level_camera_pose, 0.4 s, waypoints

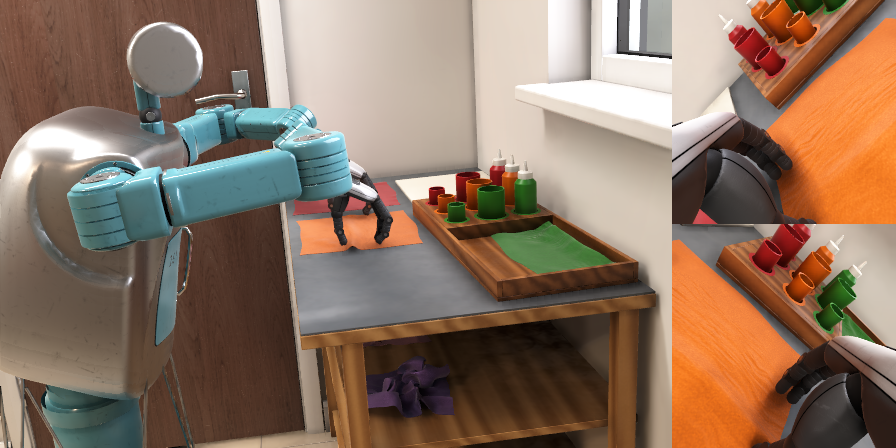R 11 421 1355, -1 100 0, 100 1 7, 53, tips 15 13 124, 21 80 125, 4 81 125. L -4 421 1563, -2 100 0, -100 -2 -7, 52, tips 15 -13 124, 21 -80 125, 4 -80 125. Base. Camera 442, -2 28 96, 100 9 0
R503605589499600500600501507053t500500500i500500500m500500500 L499605641498600500400498493052t500500500i500500500m500500500 B500500500

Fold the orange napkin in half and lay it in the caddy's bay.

R503606589499600500600501507053t499499499 L499606641498600500400498493053
